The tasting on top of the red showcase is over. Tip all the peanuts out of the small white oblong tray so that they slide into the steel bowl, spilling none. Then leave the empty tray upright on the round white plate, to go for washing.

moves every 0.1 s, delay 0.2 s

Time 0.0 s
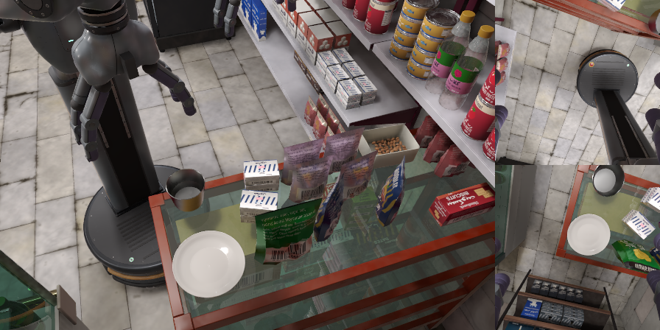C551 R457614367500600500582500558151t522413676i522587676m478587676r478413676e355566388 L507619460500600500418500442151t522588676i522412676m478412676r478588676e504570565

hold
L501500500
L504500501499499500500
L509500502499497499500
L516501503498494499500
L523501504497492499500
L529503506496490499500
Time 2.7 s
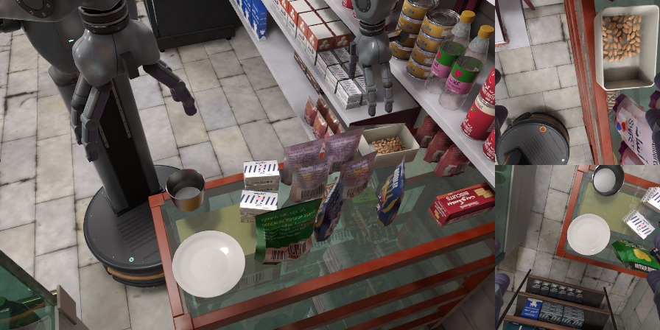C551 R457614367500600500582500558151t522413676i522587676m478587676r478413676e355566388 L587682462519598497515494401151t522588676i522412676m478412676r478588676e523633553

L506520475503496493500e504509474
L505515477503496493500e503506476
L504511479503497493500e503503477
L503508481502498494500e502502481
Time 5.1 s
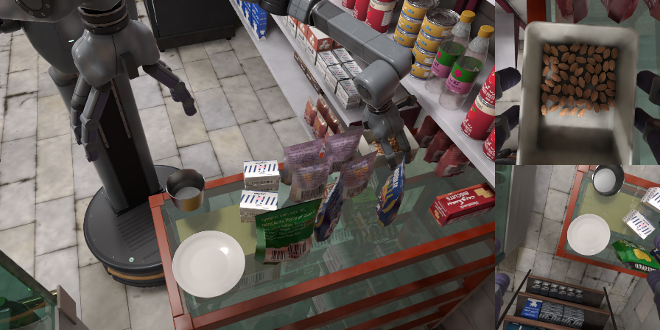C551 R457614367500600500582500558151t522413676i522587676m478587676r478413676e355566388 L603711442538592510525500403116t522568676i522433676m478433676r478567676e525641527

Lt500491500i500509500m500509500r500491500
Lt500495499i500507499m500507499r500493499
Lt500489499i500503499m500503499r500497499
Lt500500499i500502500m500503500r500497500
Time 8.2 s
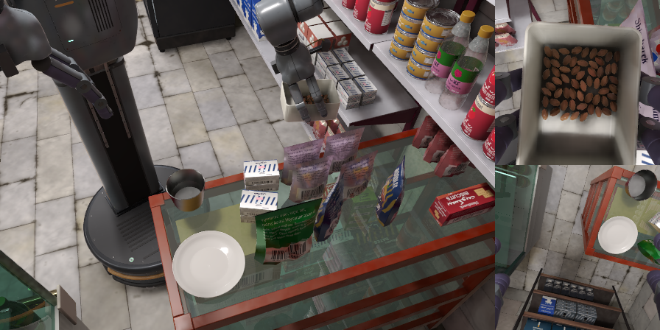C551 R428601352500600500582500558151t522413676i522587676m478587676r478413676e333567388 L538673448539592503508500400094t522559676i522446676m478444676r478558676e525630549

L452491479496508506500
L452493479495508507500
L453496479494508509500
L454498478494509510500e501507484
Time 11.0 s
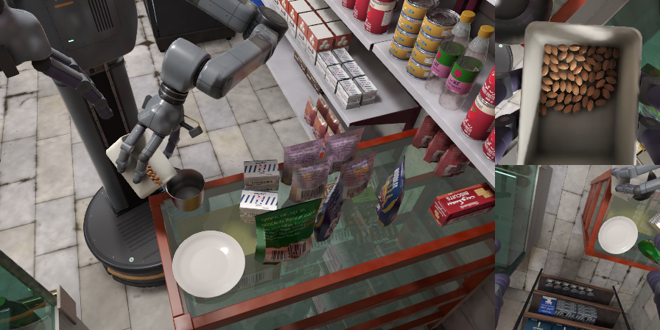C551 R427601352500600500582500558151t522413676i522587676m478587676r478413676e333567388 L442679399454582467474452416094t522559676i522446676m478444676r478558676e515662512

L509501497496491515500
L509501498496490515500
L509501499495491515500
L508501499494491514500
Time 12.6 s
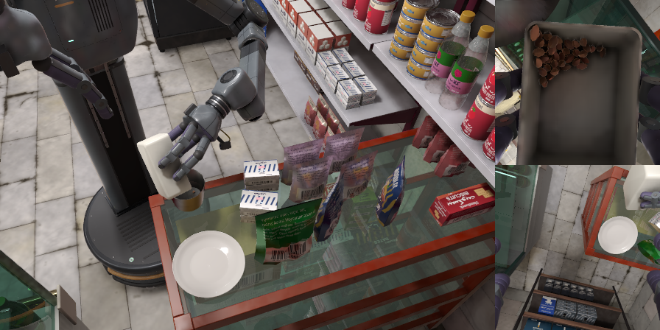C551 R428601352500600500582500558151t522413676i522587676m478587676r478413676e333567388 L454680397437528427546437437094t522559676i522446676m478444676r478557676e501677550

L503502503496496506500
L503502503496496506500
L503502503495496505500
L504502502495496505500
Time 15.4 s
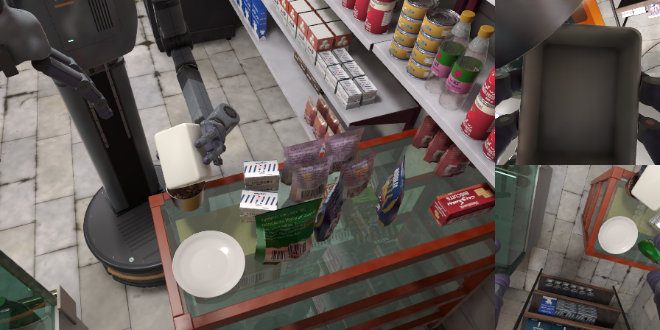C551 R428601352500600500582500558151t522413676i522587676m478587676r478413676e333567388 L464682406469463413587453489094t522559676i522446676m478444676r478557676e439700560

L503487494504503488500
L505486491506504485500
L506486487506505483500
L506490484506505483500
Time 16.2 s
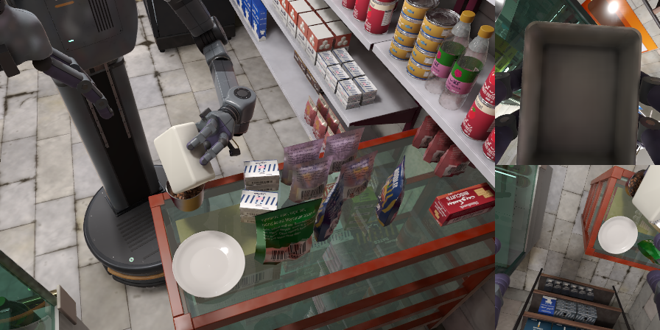C551 R428601352500600500582500558151t522413676i522587676m478587676r478413676e333567388 L466675398451489414563427473094t522559676i522446676m478444676r478557676e472695557

L506500482506505483500e538481476
L506500482506505483500
L506501482506504483500
L506501482507504482500
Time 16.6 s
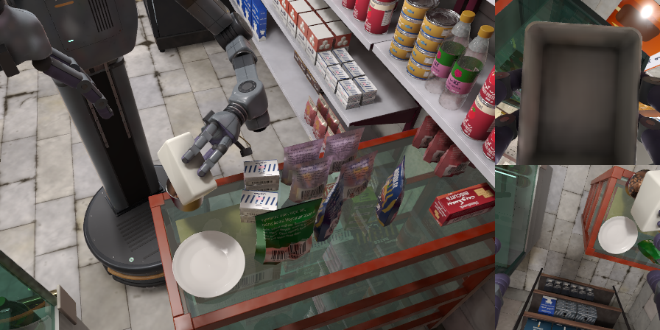C551 R428601352500600500582500558151t522413676i522587676m478587676r478413676e333567388 L469675388444514418537416460094t522559676i522446676m478444676r478557676e495684545

L505500482507505482500
L505500482506505483500
L505501482506504483500
L505500482507504483500
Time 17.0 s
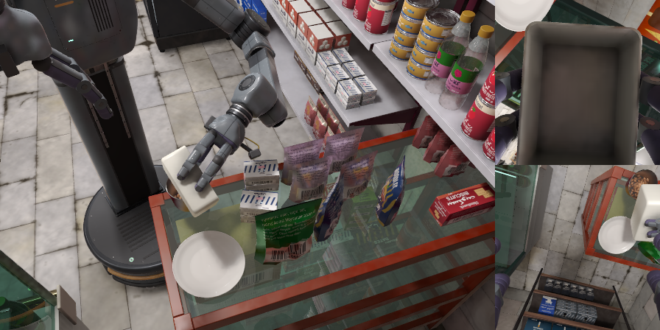C551 R428601352500600500582500558151t522413676i522587676m478587676r478413676e333567388 L471677380446537425511414450094t522559676i522446676m478444676r478557676e507675532

L505500481507504483500
L505500481506504483500
L504500482506505483500
L504501482506505482500
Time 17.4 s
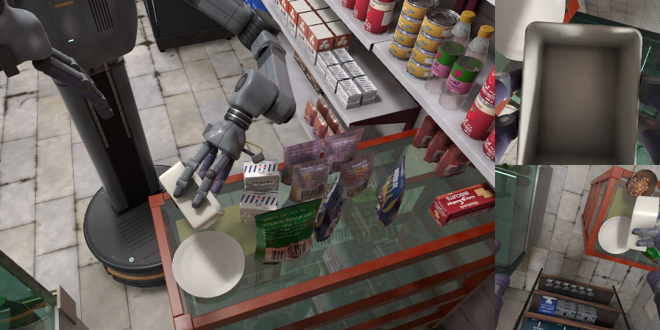C551 R428601352500600500582500558151t522413676i522587676m478587676r478413676e333567388 L474678372453558433486420441094t522559676i522446676m478444676r478557676e513667517

L504501482506504482500
L504502482506504483500
L503504482507504483500
L502506483507504483500
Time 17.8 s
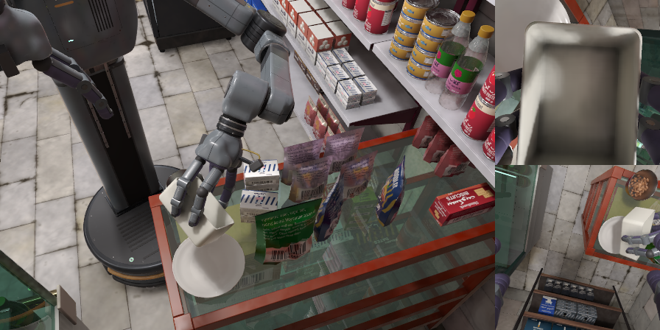C551 R428601352500600500582500558151t522413676i522587676m478587676r478413676e333567388 L477679364466574442461433436094t522559676i522446676m478444676r478557676e514659501

L502508484506505483500
L502510486506505483500
L502512488506504482500
L501514490505504482500
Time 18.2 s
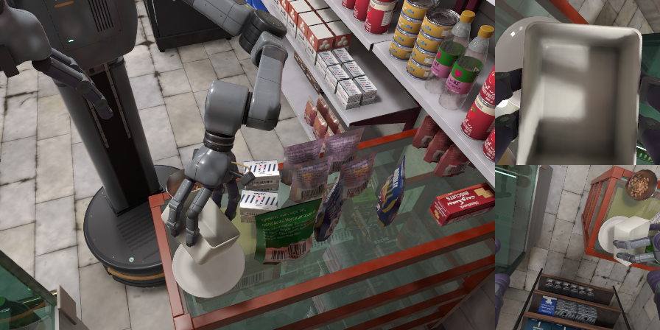C551 R428601352500600500582500558151t522413676i522587676m478587676r478413676e333567388 L479684357483587453441453434094t522559676i522446676m478444676r478557676e512651487

L500516492505504483500
L499517495506504483500
L499518497506505483500
L498518498506505484500
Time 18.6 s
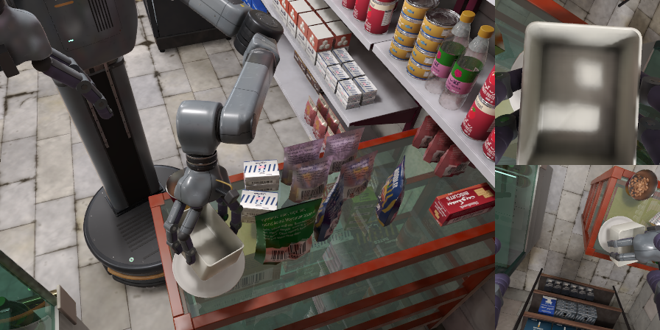C551 R428601352500600500582500558151t522413676i522587676m478587676r478413676e333567388 L480691353505592462428477435094t522559676i522446676m478444676r478557676e508646477

L498516499504503488500
L499514500503502492500
L500514501501501496500e495506497
L500513501500500499500
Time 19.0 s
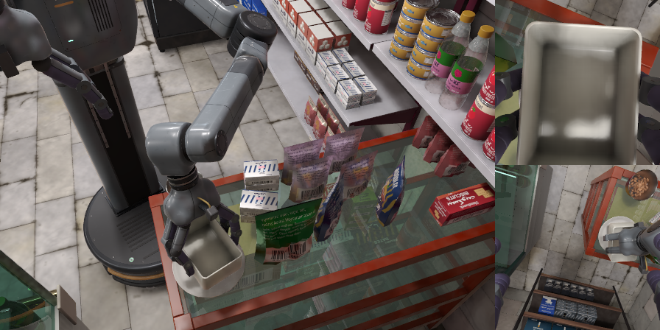C551 R428601352500600500582500558151t522413676i522587676m478587676r478413676e333567388 L480697352521592468421496438094t522559676i522446676m478444676r478558676e505644473

L500512500
L500509500
L499507500
L499506500
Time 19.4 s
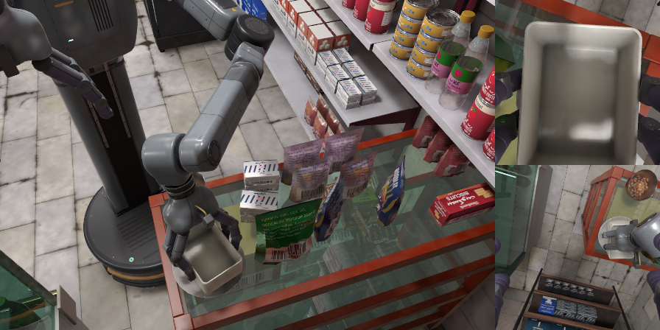C551 R428601352500600500582500558151t522413676i522587676m478587676r478413676e333567388 L480703352524592469421500439094t522559676i522446676m478444676r478558676e503646472

hold
hold
hold
Lt500488500i500518498m500519499r500479499
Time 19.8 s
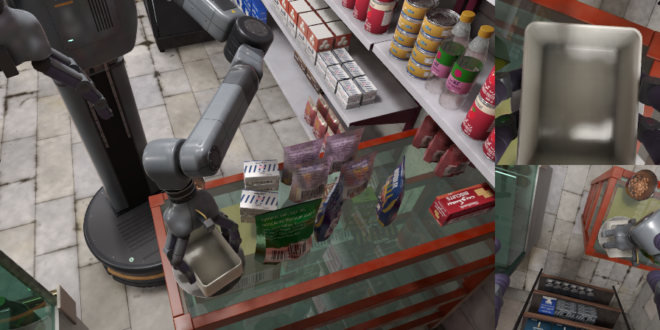C551 R428601352500600500582500558151t522413676i522587676m478587676r478413676e333567388 L480706352524592469421500439094t522559676i522446676m478444676r478557676e503647472

Lt500496500i500506500m500507500r500493500
Lt500501500i500499500m500499500r500501500
L500500501t500502500i500498500m500498500r500502500
Lt500503500i500497500m500497500r500503500
Lt500504500i500496500m500496500r500504500
Lt500506500i500491500m500493500r500507500
Lt500503500r500505500
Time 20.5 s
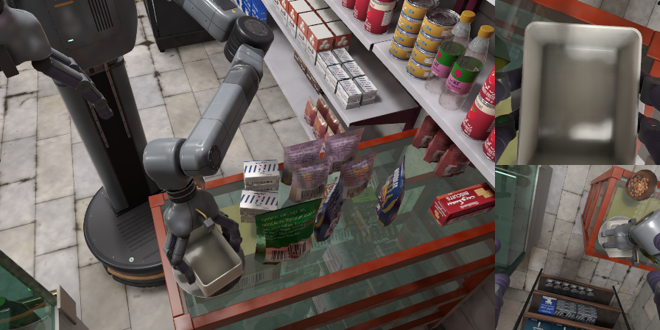C551 R428601352500600500582500558151t522413676i522587676m478587676r478413676e333567388 L480706353524592469421500439101t522562676i522443676m478441676r478561676e503647472

hold
hold
hold
hold
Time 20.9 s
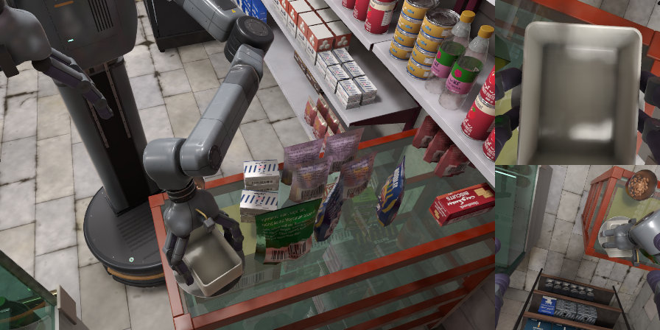C551 R428601352500600500582500558151t522413676i522587676m478587676r478413676e333567388 L480706353524592469421500439112t522566676i522435676m478435676r478566676e503647472

L500498500t500503500i500497500m500496500r500503500
L500489500t500509500i500491500m500490500r500509500
L500478500m500491500
L500466500
L500457500
L500453501
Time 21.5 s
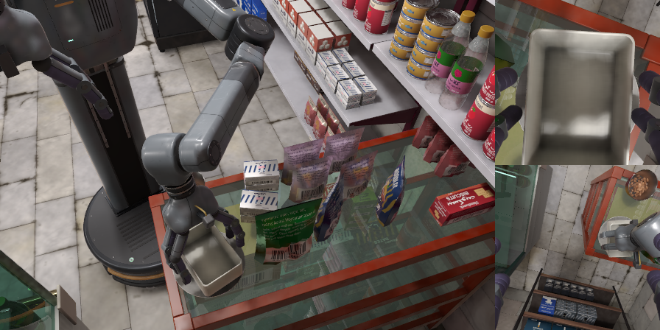C551 R428601352500600500582500558151t522413676i522587676m478587676r478413676e333567388 L480700353524592469421500439128t522574676i522427676m478426676r478573676e504643472

L500456501
L500467500
L499479499
L500490500
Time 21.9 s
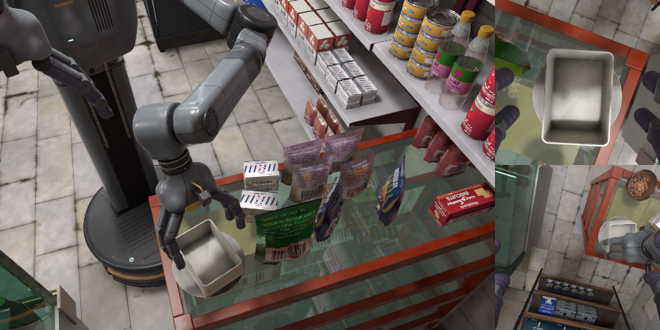C551 R428601352500600500582500558151t522413676i522587676m478587676r478413676e333567388 L480680353524592469421500439130t522575676i522426676m478426676r478574676e505636470

L500497500
hold
hold
hold
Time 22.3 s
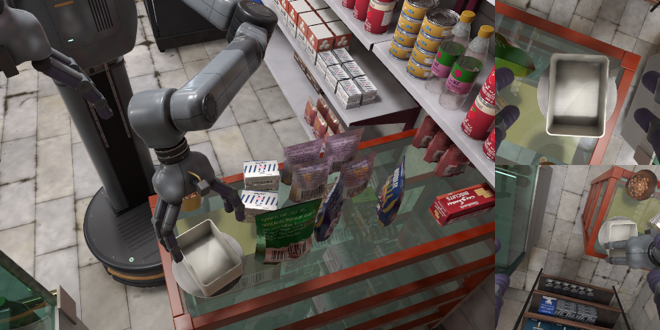C551 R428601352500600500582500558151t522413676i522587676m478587676r478413676e333567388 L480676353524592469421500439130t522575676i522426676m478426676r478574676e505634469

hold
hold
hold
hold
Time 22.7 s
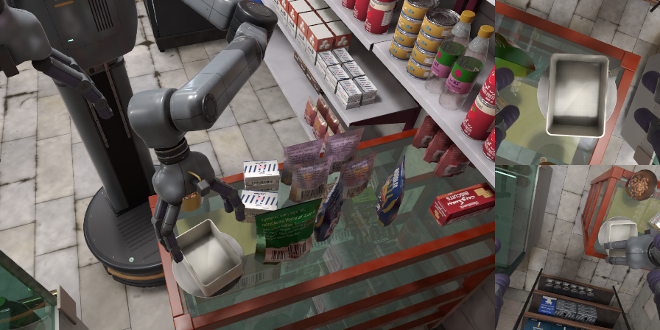C551 R428601352500600500582500558151t522413676i522587676m478587676r478413676e333567388 L480676353524592469421500439130t522575676i522426676m478426676r478574676e505634469

hold
hold
hold
hold
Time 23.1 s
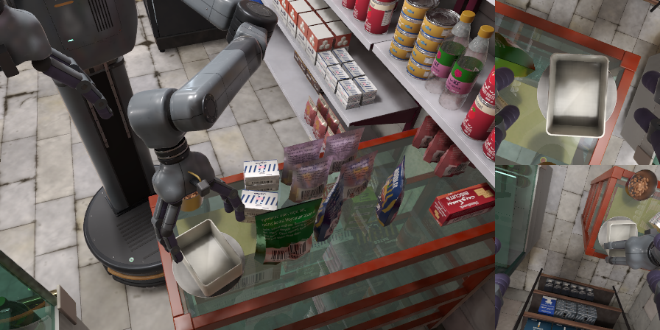C551 R428601352500600500582500558151t522413676i522587676m478587676r478413676e333567388 L480676353524592469421500439130t522575676i522426676m478426676r478574676e505634469

done
